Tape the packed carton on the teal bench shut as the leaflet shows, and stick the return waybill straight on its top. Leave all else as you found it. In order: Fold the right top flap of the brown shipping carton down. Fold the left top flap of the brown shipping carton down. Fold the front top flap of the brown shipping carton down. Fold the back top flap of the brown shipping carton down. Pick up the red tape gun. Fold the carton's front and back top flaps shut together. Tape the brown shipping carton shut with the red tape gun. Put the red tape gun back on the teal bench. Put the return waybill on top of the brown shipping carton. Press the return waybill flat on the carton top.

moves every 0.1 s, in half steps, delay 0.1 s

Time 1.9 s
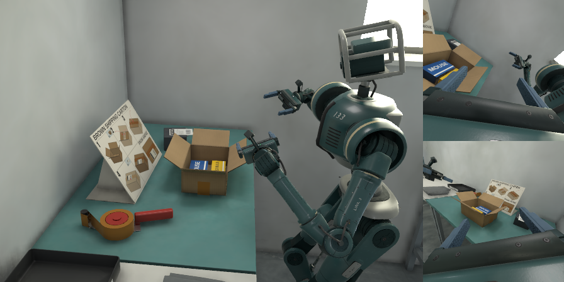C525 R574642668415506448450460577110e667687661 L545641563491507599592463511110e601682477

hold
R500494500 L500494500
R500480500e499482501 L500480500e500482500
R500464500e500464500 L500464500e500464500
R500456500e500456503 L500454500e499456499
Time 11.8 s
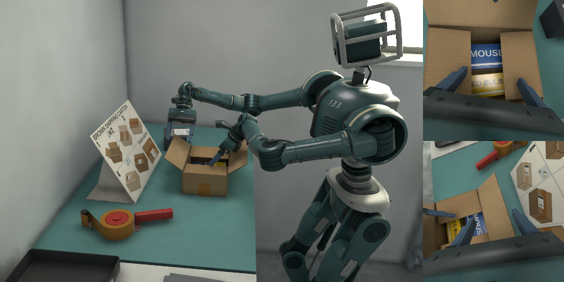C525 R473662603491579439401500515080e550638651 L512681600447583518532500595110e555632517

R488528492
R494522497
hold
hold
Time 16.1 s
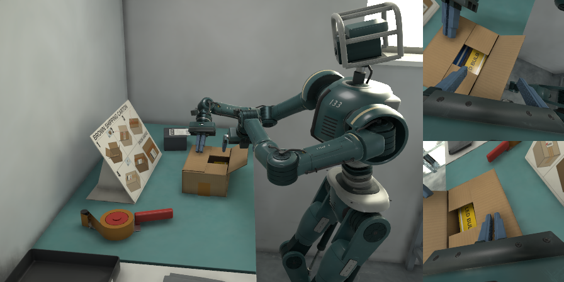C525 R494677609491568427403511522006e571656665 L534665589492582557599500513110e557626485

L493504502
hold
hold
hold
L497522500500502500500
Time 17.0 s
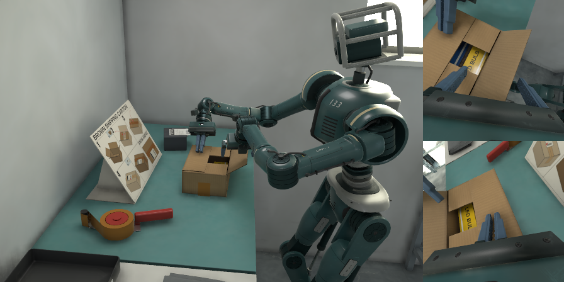C525 R494677609491568427403511522006e571656665 L533673589493582557599500511110e558631486

L463504505
L458478505501500499500
L453462504504496501500
L445458501509490502500
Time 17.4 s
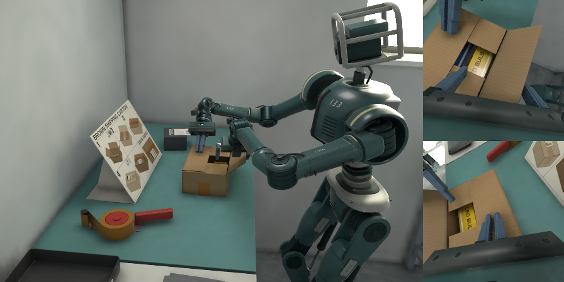C525 R494677609491568427403511522006e571656665 L526672590494581558599500511110e557630489

L435462500511488502500
L428474499514484502500
L428492499517482502500
L435516497516482504500
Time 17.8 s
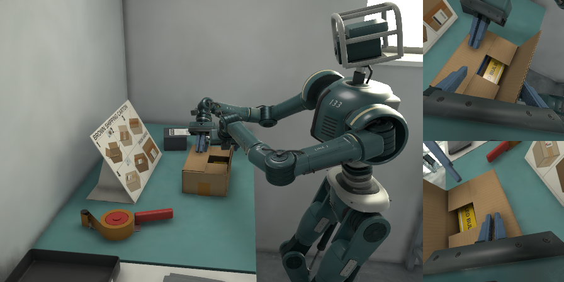C525 R494677609491568427403511522007e571656665 L513665590486576564598500521110e557630490

L448538498513484504500
L467554497511488502500
L484560496506490503500
L494556497
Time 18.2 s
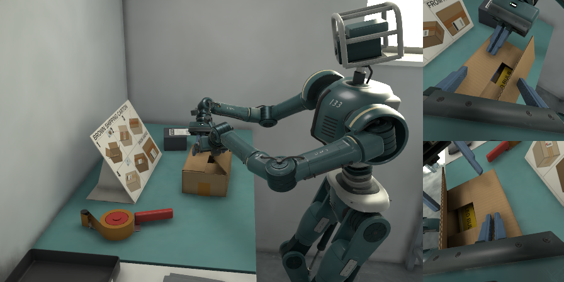C525 R494677609491568427403511522007e571656665 L504672590478568570595499531110e559637490

R499522501504502496505 L500552500
R500506506507502498500 L501542501
R501484511507504501510 L503532500497502500500
R501458525507506504500
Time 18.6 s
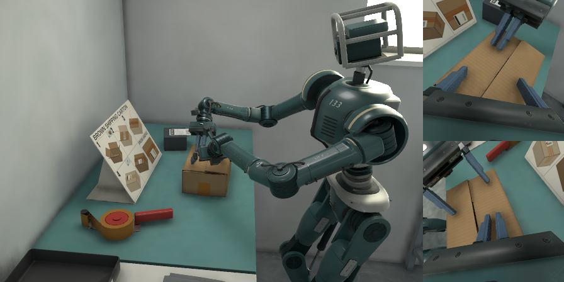C525 R495676609491570429403511523016e571655667 L503678590476567570594500533110e560640490

R502444534506508505500 L506512497
R492464541506512497500 L504490496
R479490546505518488500 L503460494494500497500
R465502563506530478500 L504430490494498497500
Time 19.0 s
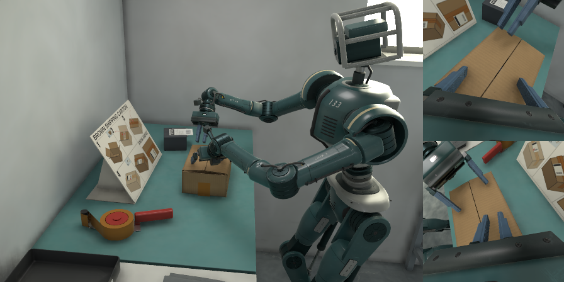C525 R495668616485572432405509530020e572651671 L504677589476567570595500533110e560639489

R457508580510542468503 L506410481494494500500
R460514591514550464500e477472498 L513406471496486499500e494438465
R466518594515554462500 L518416462497478497500
R476522592518554462500 L517440467499480499500
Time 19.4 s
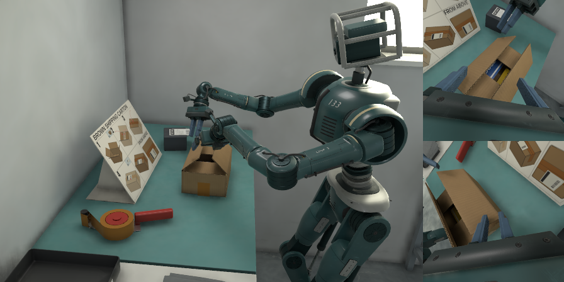C525 R486670636483581444426527562023e567644671 L505656584471570565591500540110e558625482

R487524591520552464500 L512464478500486500500
R497524587521552462500 L507484490
R504524585519552461500
R515522581521552462500
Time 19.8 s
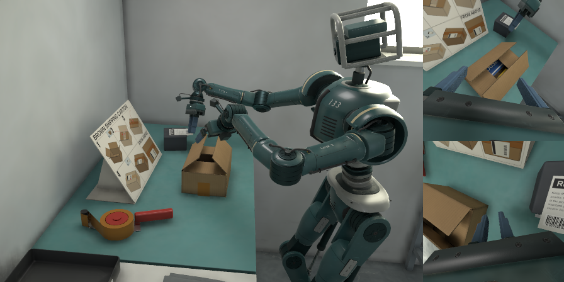C525 R484674656490592462466533588023e563637671 L507649580466570562587500548110e559622479

R523520578524552462532
R532514575525552461500
R537510569524550462500
R540506563523544466500
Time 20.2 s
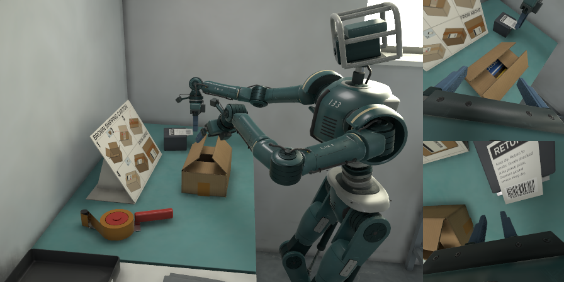C525 R490678673507597479513520597040e559632670 L507649580466570562588500548110e559622479

R541500556521540468500
R533498538516528477500
R522498523511518485500
R510498512507508493500
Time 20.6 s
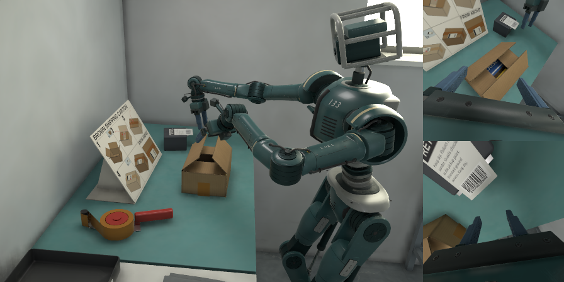C525 R498678683523596487540502592055e558628669 L507649580466570562588500548110e559622479

hold
hold
hold
hold
hold
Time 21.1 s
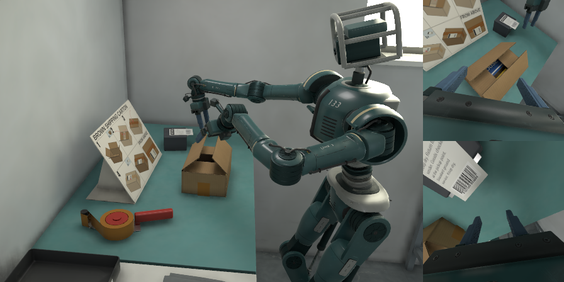C525 R499678684525596489542500591055e557628669 L507649580466570562588500548110e559622479

L503500500
L503498500
hold
hold
hold
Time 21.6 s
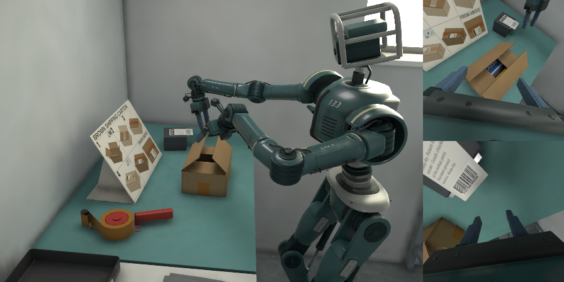C525 R499678684525596489542500591055e557628669 L508649580466570562588500548110e559622479

B500501502
B503504510
B507509522
R500500497 B510514535
B513519546
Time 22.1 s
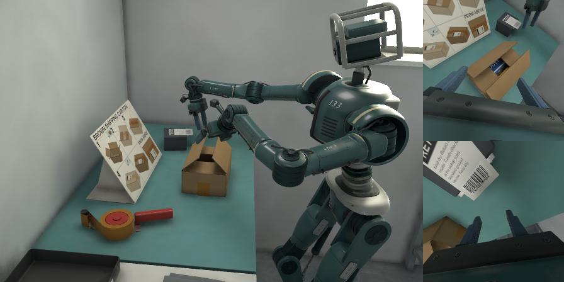C525 R492678675525596490538500593055e549628660 L506649571463571560585500552110e562622470

B516524555
B518527562
B519529569
B520531573
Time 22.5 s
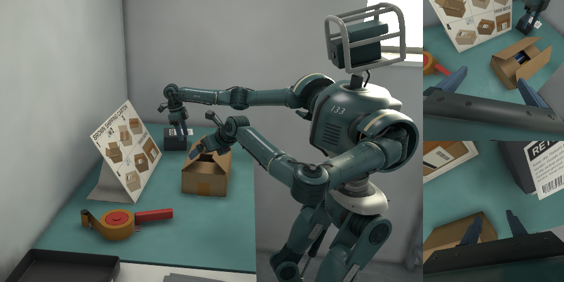C525 R470678636527596494521500598055e527628629 L501649536453570553575500567110e576622445

B520532574
B520532575
B520531573
B519529569
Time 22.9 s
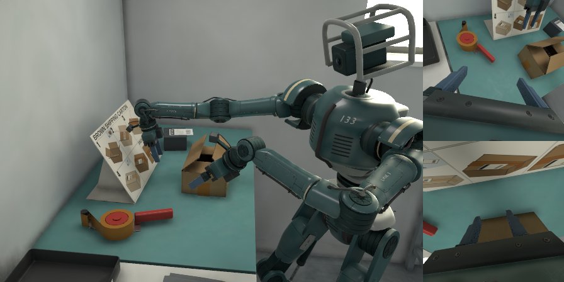C525 R452678580528596501498500600055e509628587 L505649491442570541557500582110e599622420

B517526563
B515523556
B513519545
B510514534
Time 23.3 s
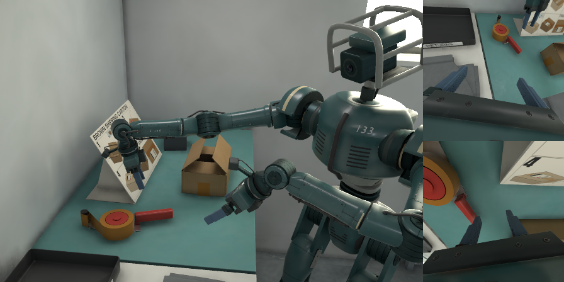C525 R447678534527596506479499598055e502628554 L516649455435570530541500591110e619622404

L500500503499500499500 B507509523
B503505512
hold
L499500501
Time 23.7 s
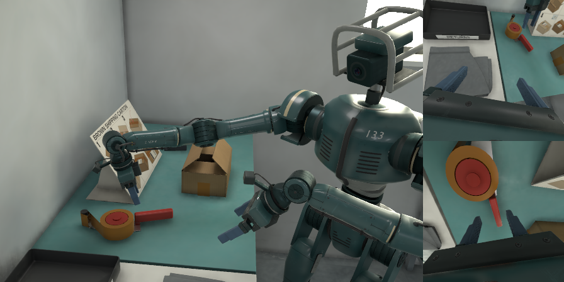C525 R447678519526596508473499596055e502628545 L521649445434571525536500593110e625622401

hold
hold
hold
hold
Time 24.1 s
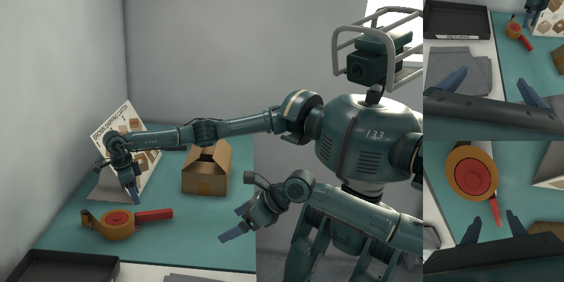C525 R447678519526596507474500596055e501628546 L521649445434571525536500593110e625621401

hold
hold
Re499492504
hold
R500500500e496486507
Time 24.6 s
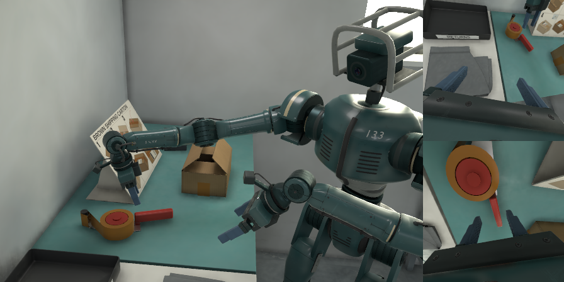C525 R447678519526596508474500596055e501627546 L521649445434571525536500593110e625621401

Re495482509
hold
Re497486506
R501500499
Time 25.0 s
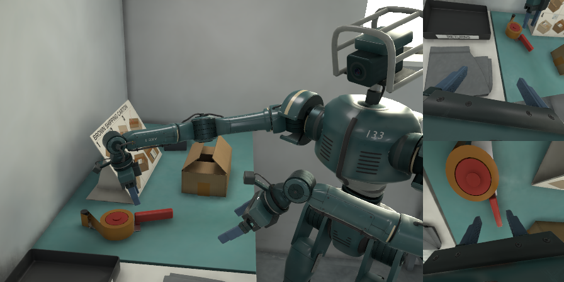C525 R447678519526596507474500597055e501624547 L521649445434571525536500593110e625622401

R501500501
hold
hold
R507520504
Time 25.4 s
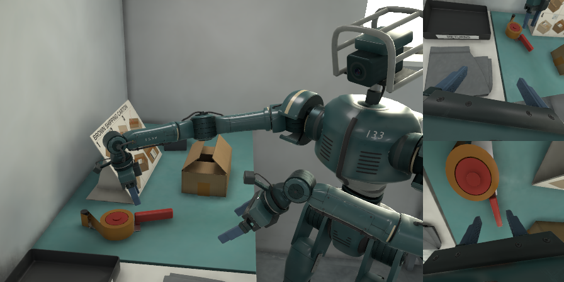C525 R447678519526596507474500597055e500624548 L521649445434571525536500593110e625622401

R513542506
R517560508499502499500
R519568509499502499496
R516564506
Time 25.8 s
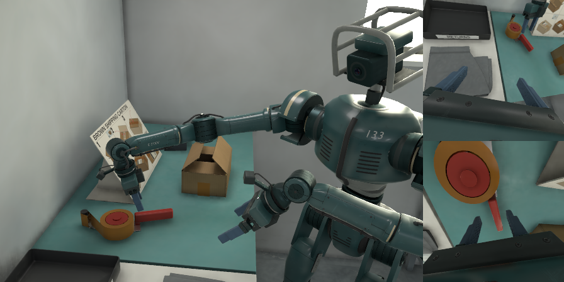C525 R450688521527596507475500597055e502630553 L521649445434571525536500593110e625622401

R511552502500500500493
R507544501
R504538501
R503522500
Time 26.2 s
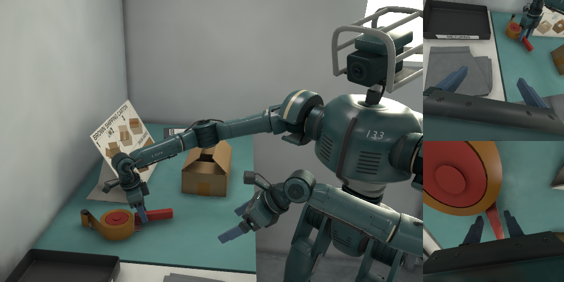C525 R452699521527596507475500597046e503634553 L521649445434571525536500593110e625622401

R501508501
R500502500
hold
hold
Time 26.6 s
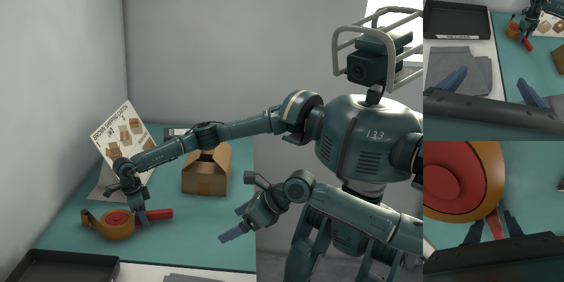C525 R453702521527596507475500597046e503634552 L521649445434571525536500593110e625622401

R500498500500500500460
R500498500500500500460
R500500500500500500460
R500500500500500500465
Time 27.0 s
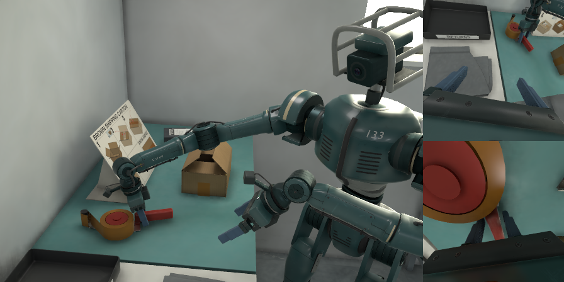C525 R453701521527596507475500597031e503634552 L521649445434571525536500593110e625622401

hold
hold
hold
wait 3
R500480500
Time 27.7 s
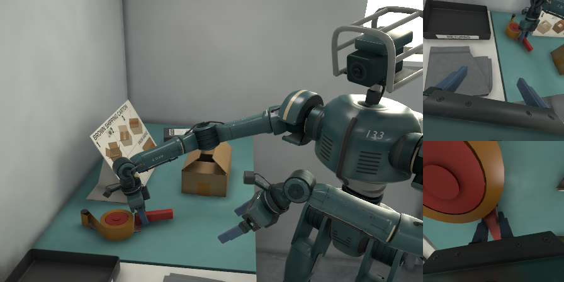C525 R453701521527596507475500597022e503634552 L521649445434571525536500593110e625622401

R500458500
R497440497
R498434496496500502500
R499446483483494501500
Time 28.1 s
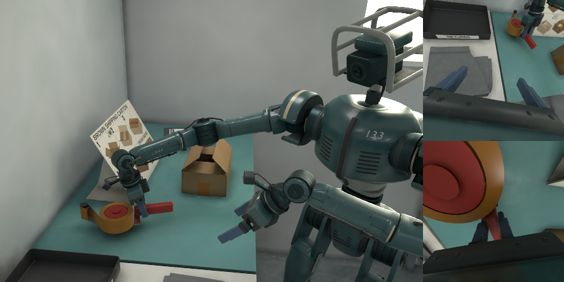C525 R453690521527596507475501597022e502630556 L521649445434571525536500593110e625622401

R503462467469488499500
R508472450456484498500
R508472437446482497500
R510466430439482499500
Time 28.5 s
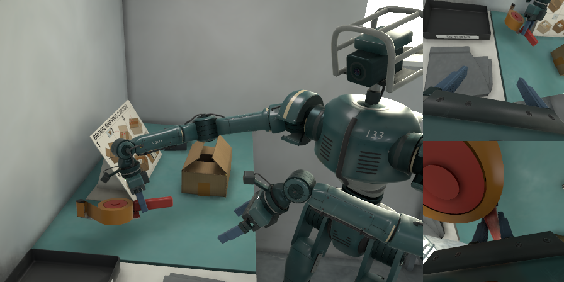C525 R454684511530593480464530588022e502630559 L521649445434571525536500593110e625622401

R509458427435486500500
R509452427434488504500
R511446429434492507500
R514436426434500510500
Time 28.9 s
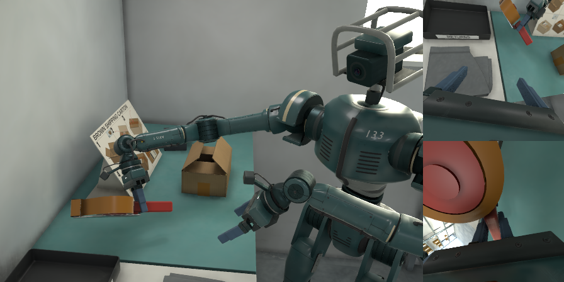C525 R456674495532575442455566560022e504633564 L521649445434571525536500593110e625622401

R515428424434508510500
R518416424435514509500
R521406424438520506500
R525396428443530500500
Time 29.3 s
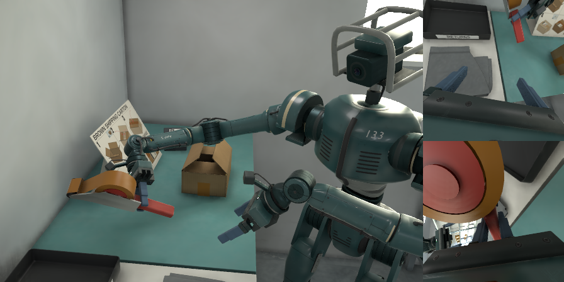C525 R459656478519541411454584528022e509639572 L521649445434571525536500593110e625622401

R528390434450536492500
R534384442457538485500
R540382453458536478500
R546384464455532472500
